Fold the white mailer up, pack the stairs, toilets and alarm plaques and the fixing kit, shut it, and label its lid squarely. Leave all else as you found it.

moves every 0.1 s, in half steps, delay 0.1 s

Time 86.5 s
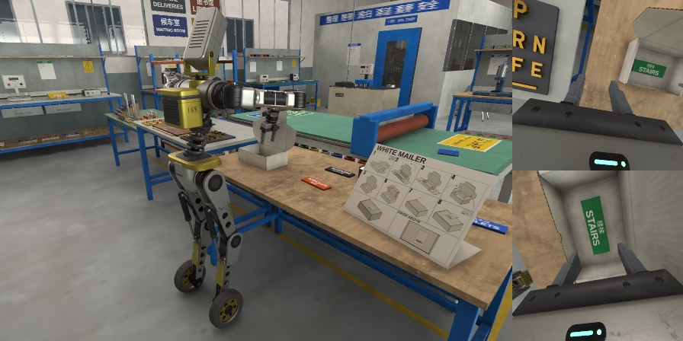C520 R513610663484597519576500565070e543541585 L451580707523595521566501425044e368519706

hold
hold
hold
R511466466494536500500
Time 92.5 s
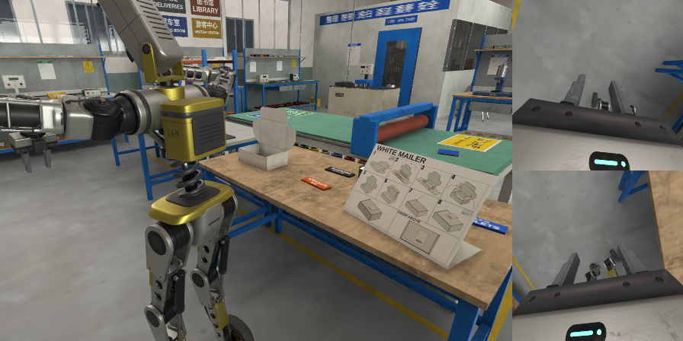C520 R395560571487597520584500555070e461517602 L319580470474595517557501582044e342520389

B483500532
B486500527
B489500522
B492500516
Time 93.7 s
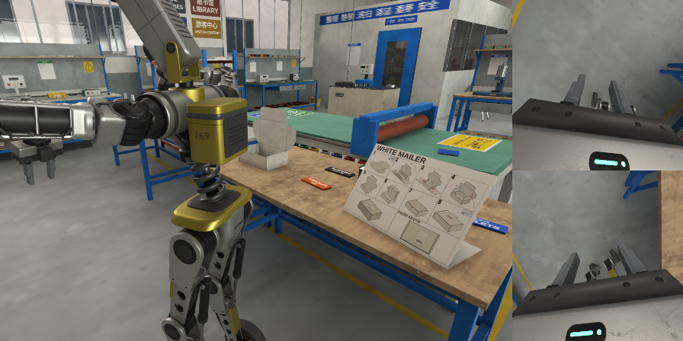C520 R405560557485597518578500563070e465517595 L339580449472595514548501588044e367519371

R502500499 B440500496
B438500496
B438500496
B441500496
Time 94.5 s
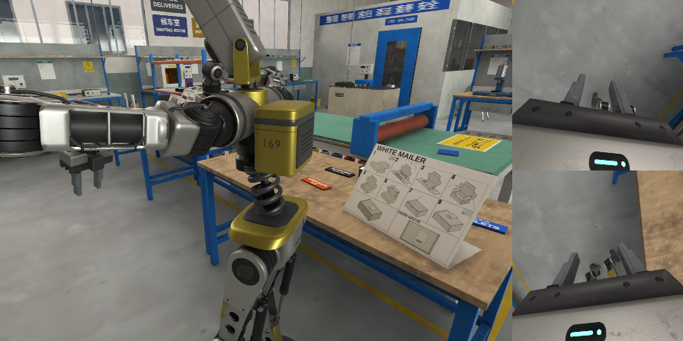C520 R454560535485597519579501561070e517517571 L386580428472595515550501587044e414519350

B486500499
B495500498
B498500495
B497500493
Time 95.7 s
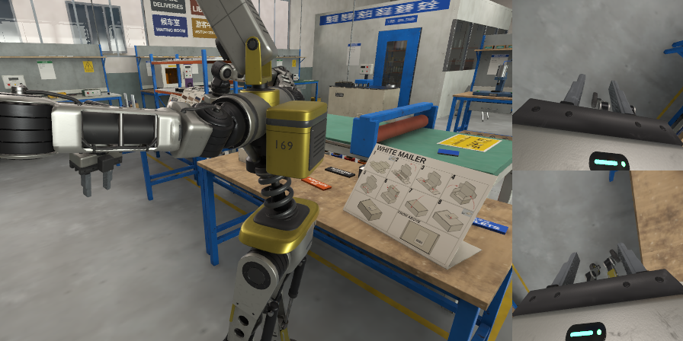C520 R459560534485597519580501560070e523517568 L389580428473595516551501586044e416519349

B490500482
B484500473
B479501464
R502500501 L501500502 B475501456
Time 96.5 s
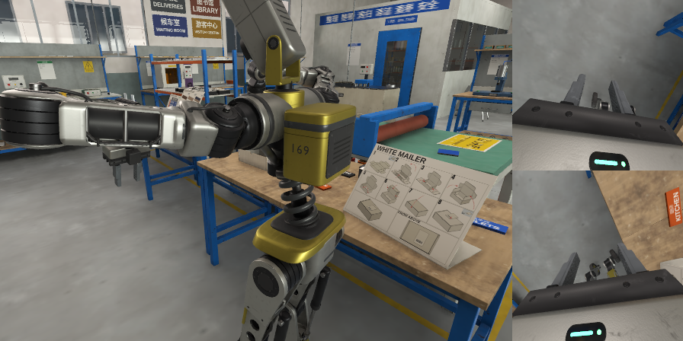C520 R502560532491597522593501537070e573517548 L407580447478595522572501570044e413519364

B459503427
B457503424
L500498500 B456503422
B456503421
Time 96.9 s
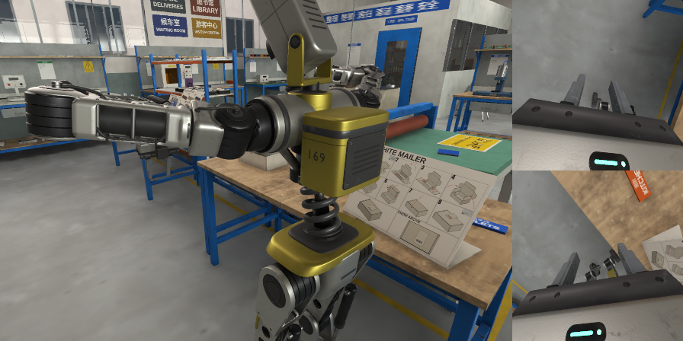C520 R535560522495597523598501518070e602517528 L425580459482595526584501554044e413519374

R500500500 L500500500 B456503421
B456503422
B457503424
B459503427
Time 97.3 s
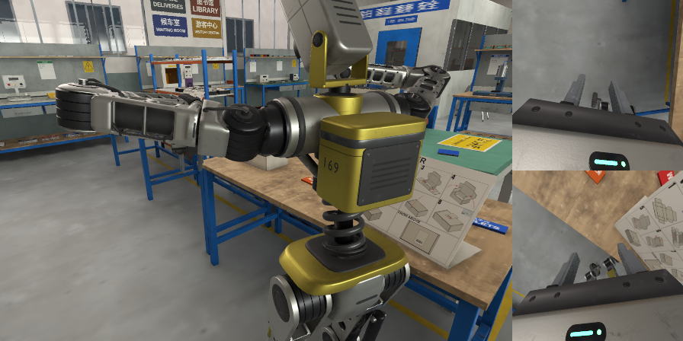C520 R570560502501597524600501493070e637517491 L448580467489595529595501532044e416519388

B461503432
B464502437
B468502442
B472502449
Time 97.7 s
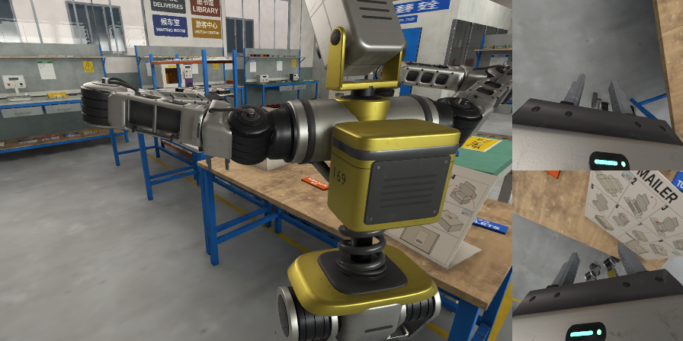C520 R595560478506597523596501473070e659517452 L469580470496595531599501511044e421519399

L498500501 B476501457
R496500501 B480500465
B485500473
B490500482
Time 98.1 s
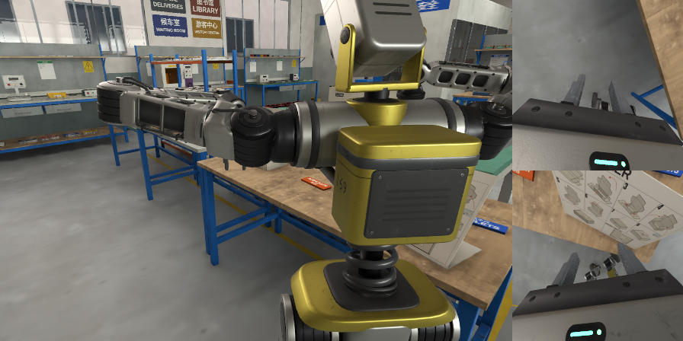C520 R609560460509597522592501460070e670517422 L482580469500595532600501498044e426519407

L498502501 B495500491
R499500502 B504500492
B519500482
R501502504 B532499469
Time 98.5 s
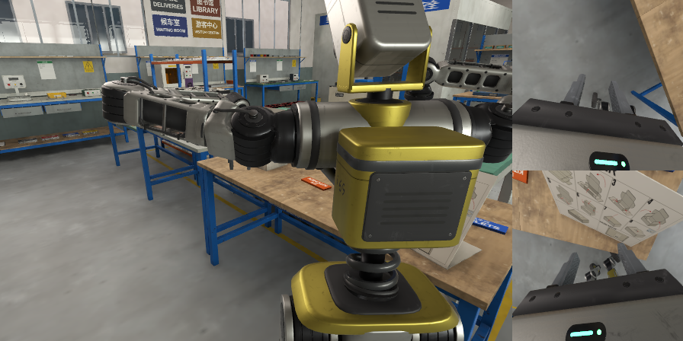C520 R611560459510597522590501457070e671517419 L485580471501595532600501495044e427519409

B538499463
B532499468
B518499483
B504500496
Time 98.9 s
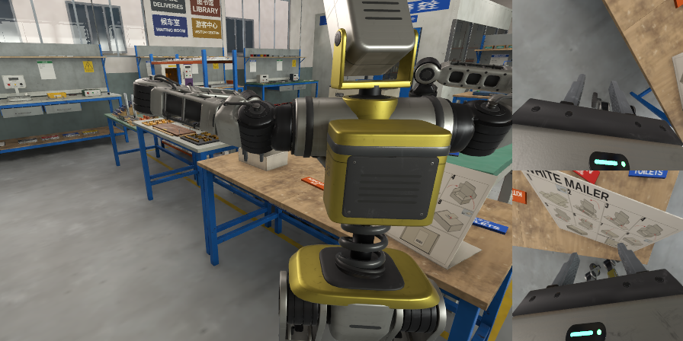C520 R621560469512597520586500449070e676517422 L496580494504595531599501485044e433519438

B499500500
B500500499
B502500497
L501500502 B504500496
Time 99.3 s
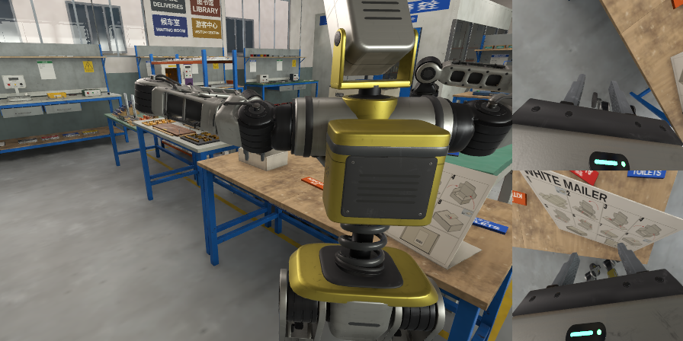C520 R620560468512597521586501448070e676517422 L496580493504595531599501485044e433519438

B505500495
B506500495
B506500494
B507500493
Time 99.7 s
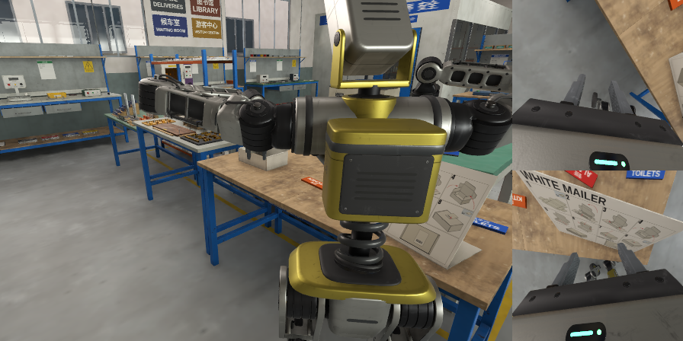C520 R622560469512597520585501447070e677517422 L498580496505595531599501483044e434519443

B508500492
B508500492
B509500492
B509500491
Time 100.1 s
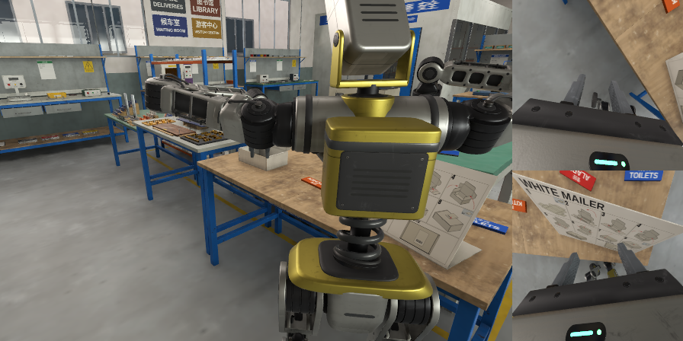C520 R625560471513597520583501445070e678517423 L501580501505595531598501481044e436519449

B510500490
B510500490
B510500490
B510500490
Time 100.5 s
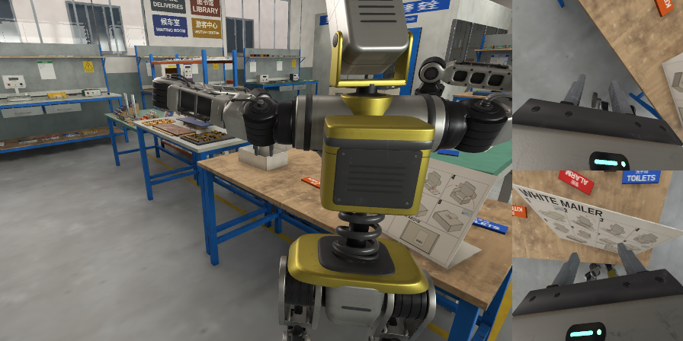C520 R628560473513597520582501442070e680517423 L505580507506595531597501478044e438519457

B511500490
B511500489
B510500489
B510500490
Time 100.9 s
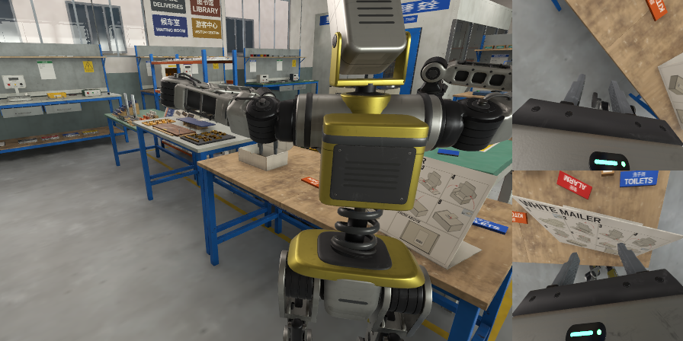C520 R631560475514597519580501440070e681517424 L509580513507595531597501475044e440519464

B510499491
B510499490
B509500490
B509500491
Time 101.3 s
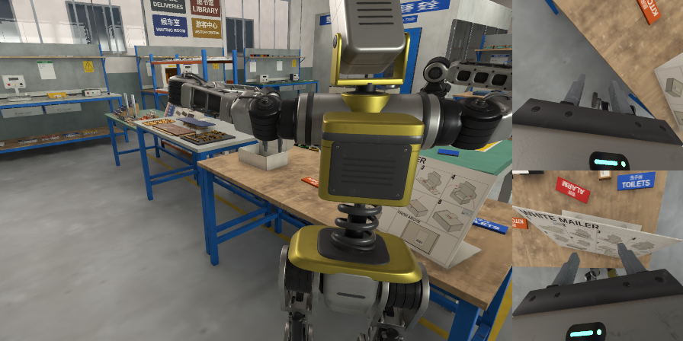C520 R634560477514597519578501437070e683517424 L514580519508595530596501471044e444519473

R498500501 B509500492
B508500493
B507500493
B506500494
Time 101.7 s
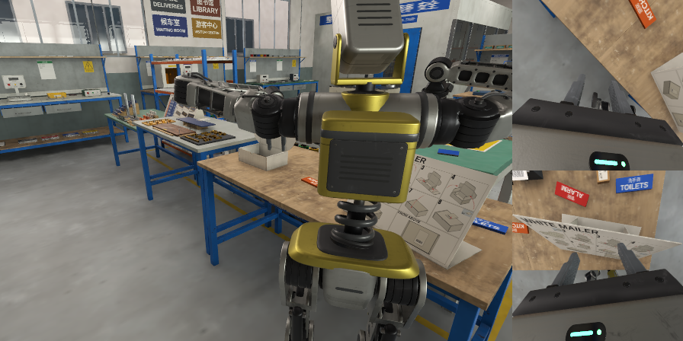C520 R636560479515597518576501436070e684517425 L517580523509595530595501470044e446519478

B505500494
B505500495
B504500496
B503500497
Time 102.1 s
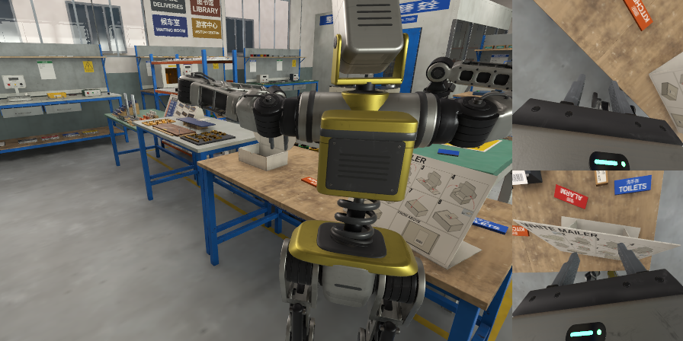C520 R638560480515597518575501434070e685517425 L520580526509595530595501468044e448519482

B502500498
hold
hold
hold
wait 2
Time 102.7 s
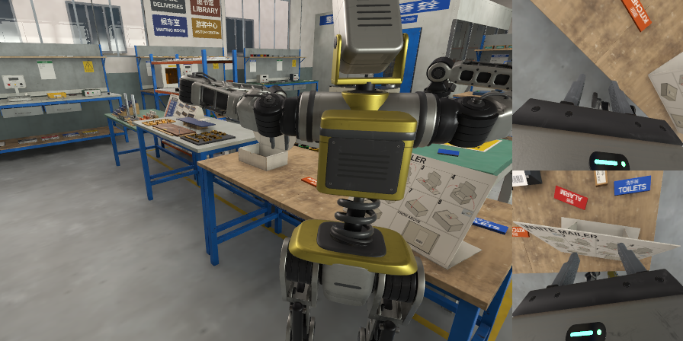C520 R639560480515597518575501434070e685517425 L521580527510595530595501467044e449519484

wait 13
R545500533500502500500
R589502567
R604514575500502500500
R599530572500504500500
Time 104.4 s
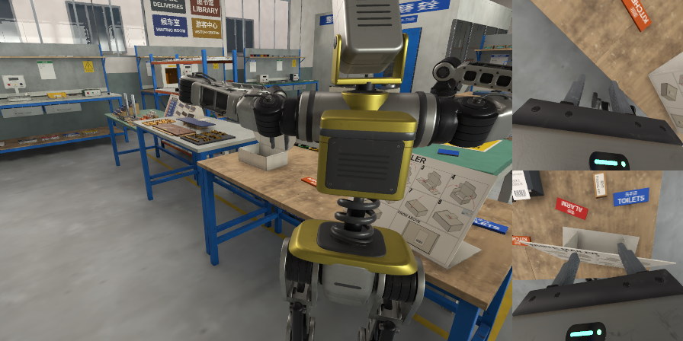C520 R651561490515597518574501433070e686519424 L521580527510595530595501467044e449519484

R587558565
R573584554501502498500e500524515
R560602546501504498500e500526515
R550612538e499526517
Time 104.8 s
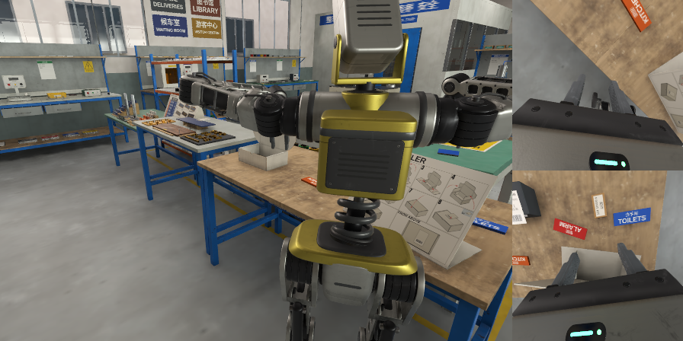C520 R670578504516597517572500431070e686525427 L521580527510595530595501467044e449519484

R546618533502502499500
R545618533502504499500
R545618533
R543618534501502498500
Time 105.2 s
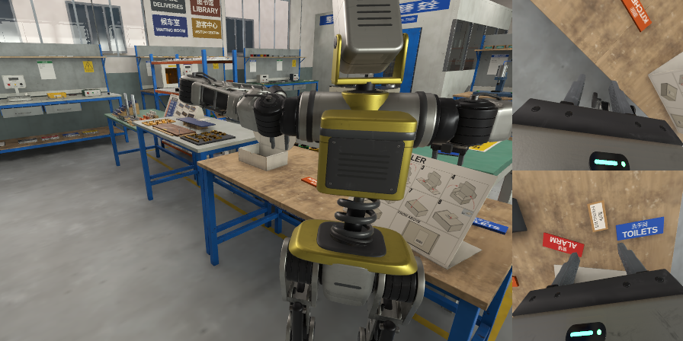C520 R679601510516597517571500429070e685531431 L521580527510595530595501467044e449519484

R545618533501504498500
R542610530e475546546
R524568518e483526528
hold
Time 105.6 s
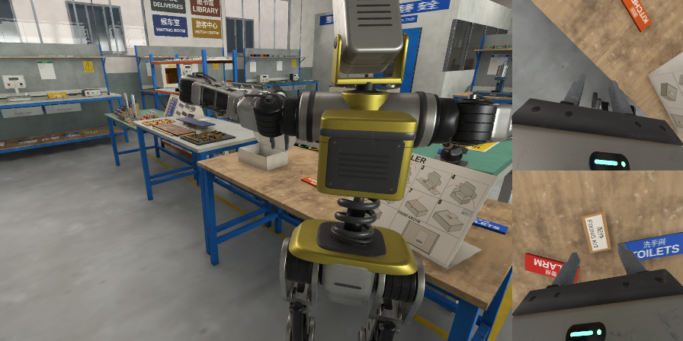C520 R688625517517597516569500428070e680542442 L521580527510595530595501467044e449519484

R501500502
hold
hold
R500530500
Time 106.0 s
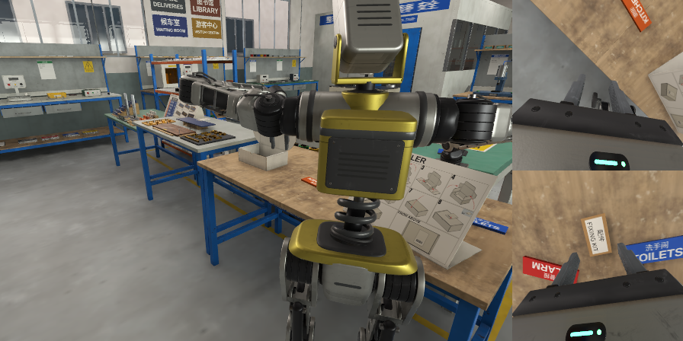C520 R689625517517597517569500428070e680542442 L521580527510595530595501467044e449519484

R502560501
R504572501
R502566499
R500546500
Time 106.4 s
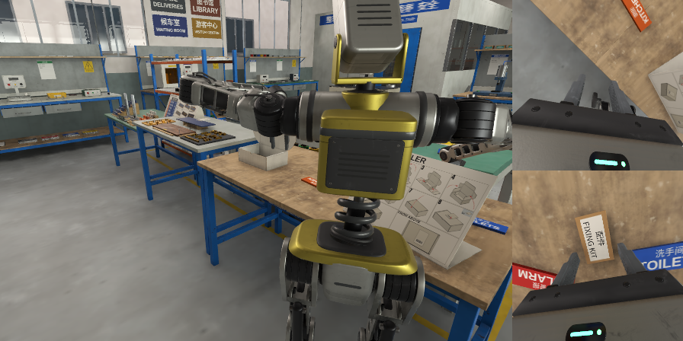C520 R689640518517597517569500428070e676550446 L521580527510595530595501467044e449519484

R500526500
hold
hold
R500500500
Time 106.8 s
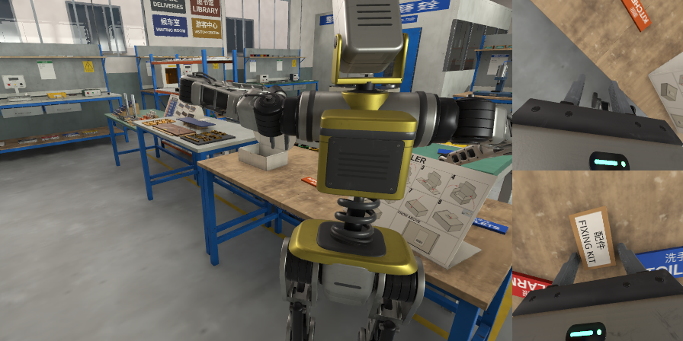C520 R689643518517597517569500428070e675552447 L521580527510595530595501467044e449519484

R500500500500502500460
R500500500500502500460
R500500500500500500460
R500500500500500500490
R500500500500500500490
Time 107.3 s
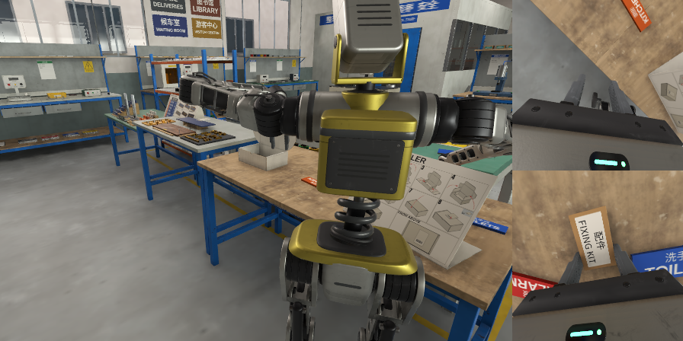C520 R689643518518597517569500427054e675552447 L521580527510595530595501467044e449519484

R500500500500500500490
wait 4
R499458504496470501500
R496416509495440504500e524452483
R492400525497430503500
R487412541499428502500
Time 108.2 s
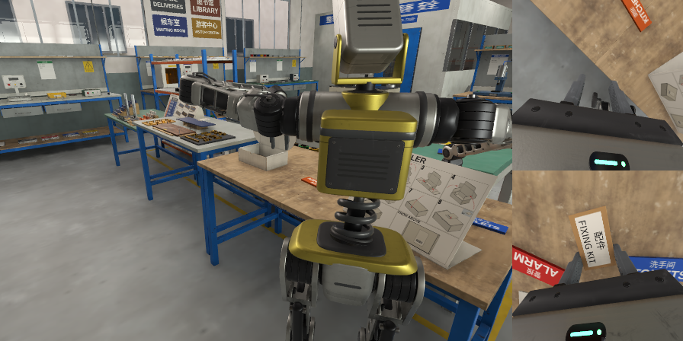C520 R689631519511598519587500450054e678547445 L521580527510595530595501467044e449519484

R480442562501428502500
R477476573502430501500
R478516564504438499500
R483544550506446498500
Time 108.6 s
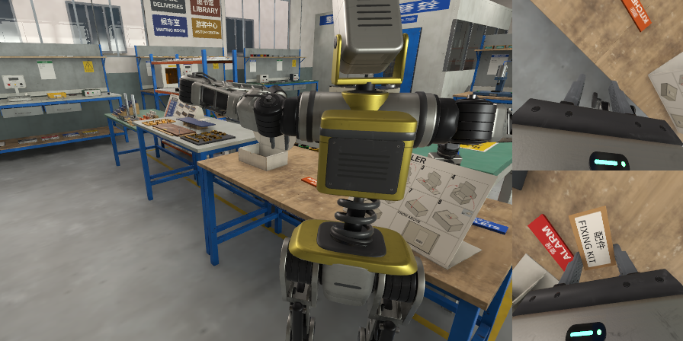C520 R684621533498598522600501502054e674545451 L521580527510595530595501467044e449519484

R487550537506456498500
R495528520503476497500
R500508506501492498500
hold
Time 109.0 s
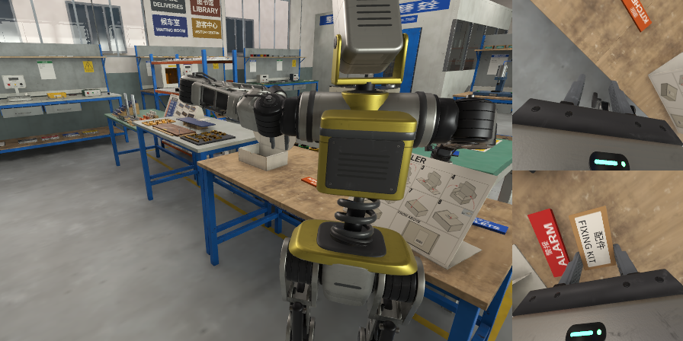C520 R682629539493597523596500527054e663553462 L521580527510595530595501467044e449519484

hold
R473506487
R445512474500498500500
R430516465500496500500e540486464
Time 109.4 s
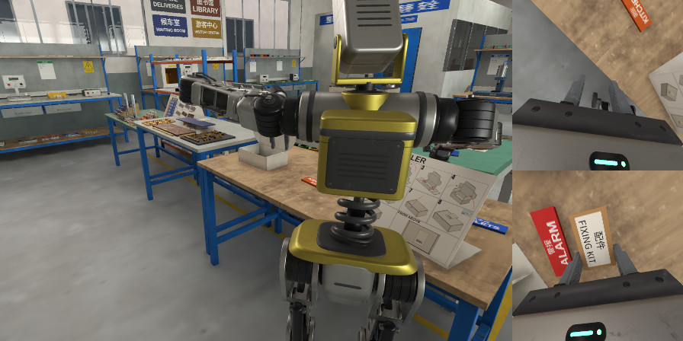C520 R676631537493597524596500528054e668552457 L521580527510595530595501467044e449519484

R423518463501494502500
R426526465
R438538470498496501500
R459538480
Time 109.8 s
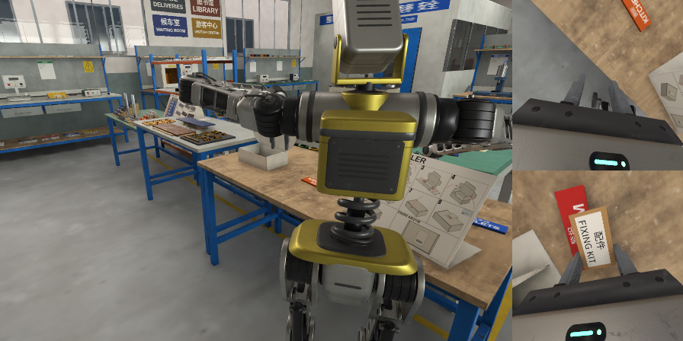C520 R662636530492597523595500531054e672551452 L521580527510595530595501467044e449520484

R483524492500498500520
R496512499
hold
hold
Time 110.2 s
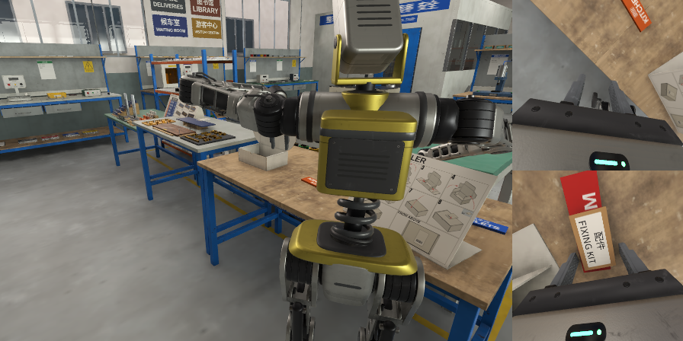C520 R658641528492597523595500532074e671553452 L521580527510595530595501467044e449520484

hold
R502506499
R502516499500502500460
R500516500500502500460
R500508500500500500460
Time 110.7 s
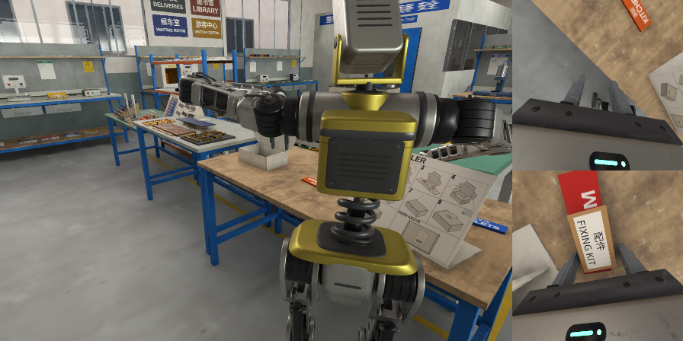C520 R658642528492597523595500531056e671554452 L521580527510595530595501467044e449520484

R500504500500498500490
R500504500500500500490
R500504500500500500490
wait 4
R520460488500492500500
R545422475500484500500e542454463
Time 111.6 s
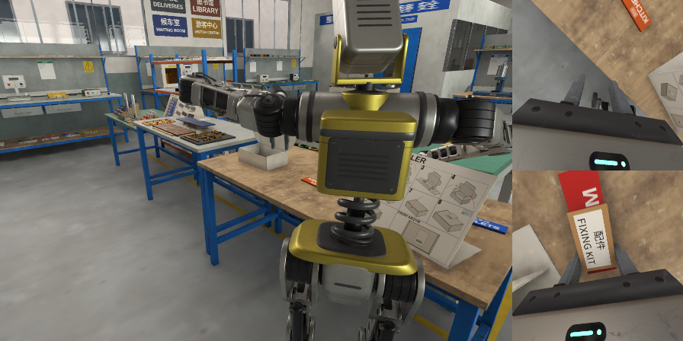C520 R658642528492597523595500533055e672553451 L521580527510595530595501467044e449520484

R577424462500482500500e545456446
R597452446500482500500e540472443
R610470440500484500500
R613474442500484500500
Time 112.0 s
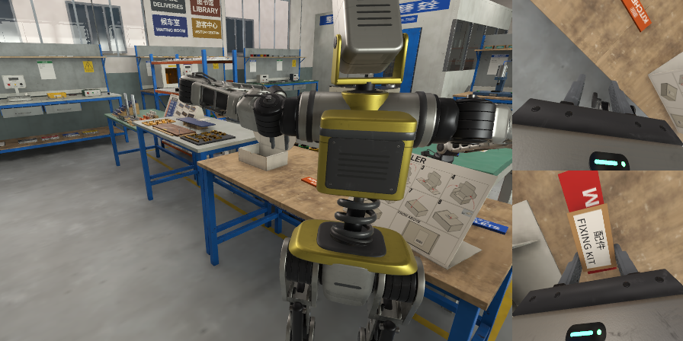C520 R674629520490597521590500544055e680547442 L521580527510595530595501467044e449519484

R610476440500482500500
R611476442500482500500
R612478440500482500500
R610478440502482499500
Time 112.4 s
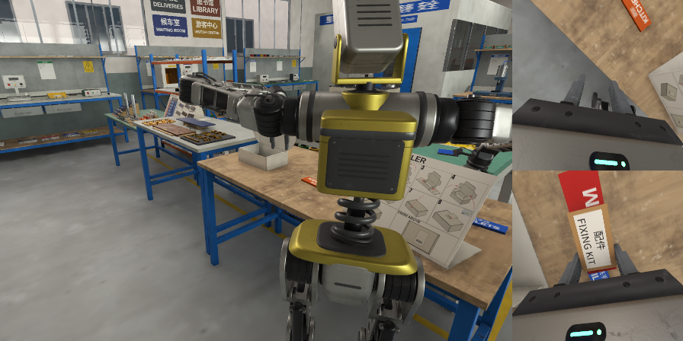C520 R698624506486597520583501555055e684545432 L521580527510595530595501467044e449519484

R600478447502484499500e500496506
R589482455499486498500
R568484467499488498500
R533494483
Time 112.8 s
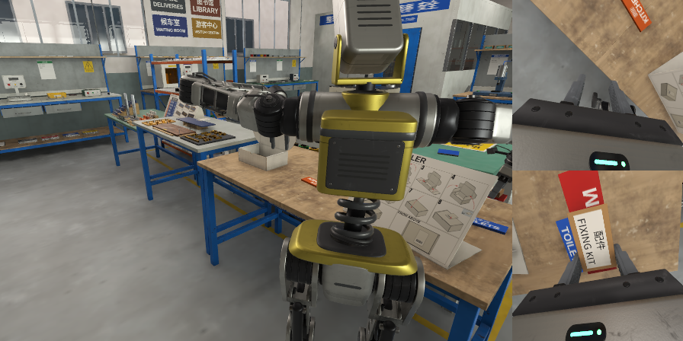C520 R721619495484597518576500565055e684545433 L521580527510595530595501467044e449520484

R507498496
hold
hold
R481524483
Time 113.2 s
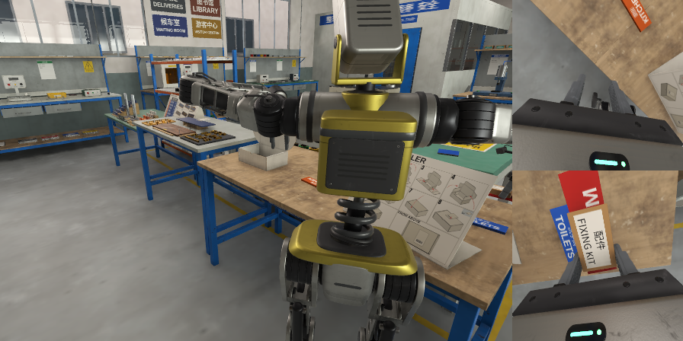C520 R725618492484597518574500567055e683546435 L521580527510595530595501467044e449520484

R458550462
R449558452
R450556456
R456562462501498502500
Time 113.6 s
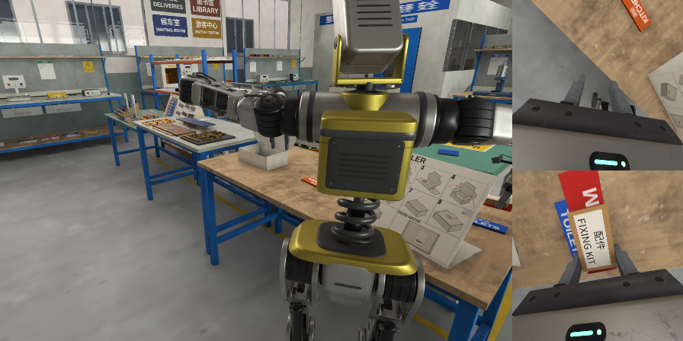C520 R717629484484597518574500567055e687547420 L521580527510595530595501467044e449520484

R465564470
R481546484
R495522495500500500519
R500506500
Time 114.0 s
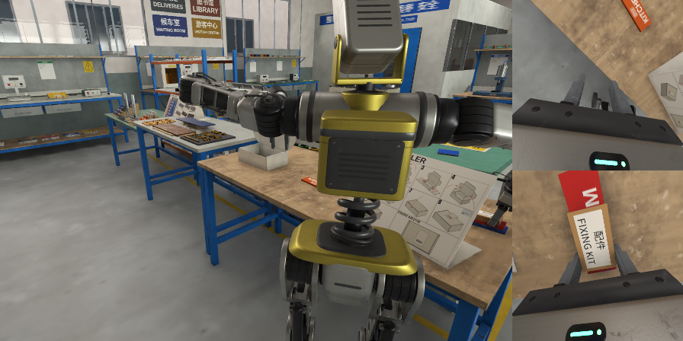C520 R711640479484597518574500567055e686549418 L521580527510595530595501467044e449520484

R500504500
hold
R500502500
R499510498
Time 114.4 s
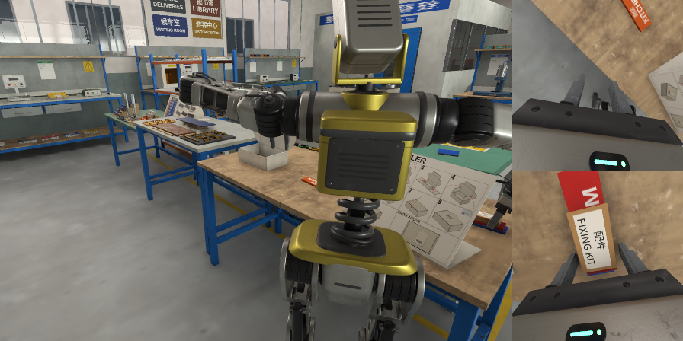C520 R711641479484597518574500567074e686550418 L521580527510595530595501467044e449520484

R500520500500500500460
R500514500500500500460
R500502500500500500460
R502498499500500500490
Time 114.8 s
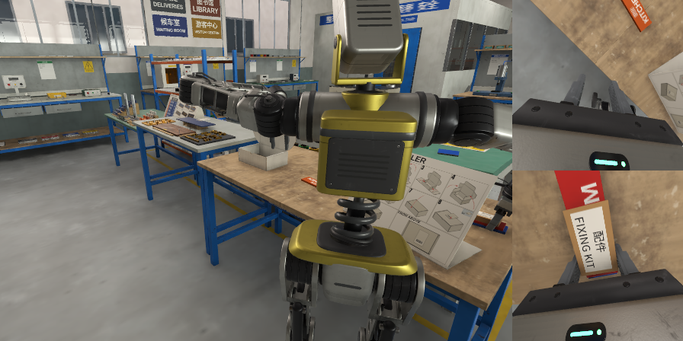C520 R711643479484597518574500567055e686551419 L521580527510595530595501467044e449520484

R500498500500500500490
R500498500500500500490
R500498500
hold
hold
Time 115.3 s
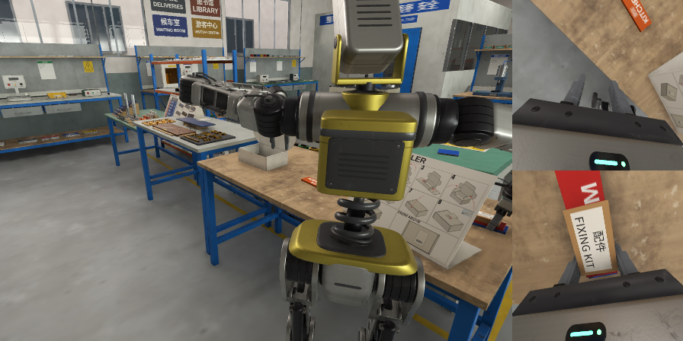C520 R711643479484597518574500567055e686551419 L521580527510595530595501467044e449520484

hold
hold
hold
R500496500
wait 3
R494446500500494500500e511466478
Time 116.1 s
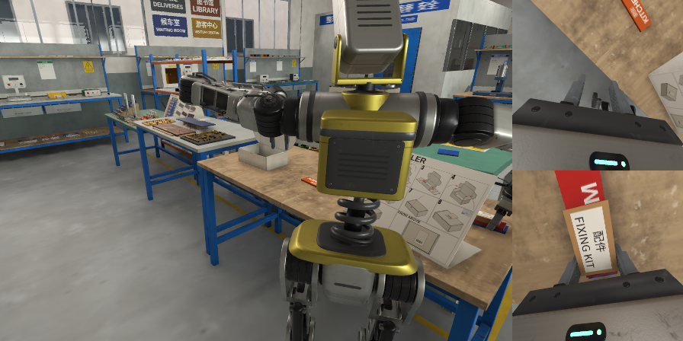C520 R711643479484597518574500567055e686551419 L521580527510595530595501467044e449520484

R483392499500490500500e516436452
R468376496501490502500
R453382496501490502500
R446386499500488500500
